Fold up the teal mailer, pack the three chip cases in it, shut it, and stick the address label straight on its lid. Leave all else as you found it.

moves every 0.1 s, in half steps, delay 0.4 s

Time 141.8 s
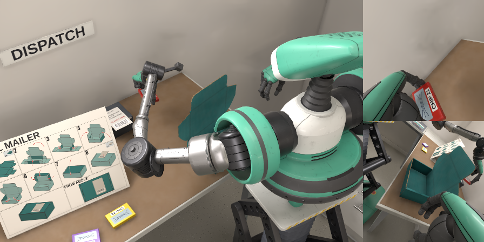C543 R591744550500600500411500454032t515523624i524570626m506570625r490540567l479540559e684701525 L471742547498600504540504408081t515501625i523404627m506406626r490458556l478459551e474712440

B452486547
B447484552
B447484552
B453487547
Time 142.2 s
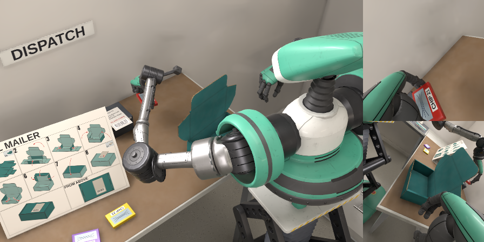C543 R590745548501600500412500452032t515523624i524570626m506570625r490540567l479540559e684701525 L469743542499600503542503409081t515501625i523404627m506406626r490458556l478459551e477712434

B464490537
B478494523
hold
hold
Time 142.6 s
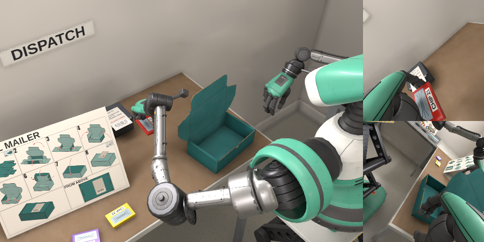C543 R592744527500600501422500438032t515523624i524570626m506570625r490540567l479540559e687701521 L474742501498600503556504417081t515501625i523404627m506406626r490458556l478459551e494712402

hold
hold
hold
hold
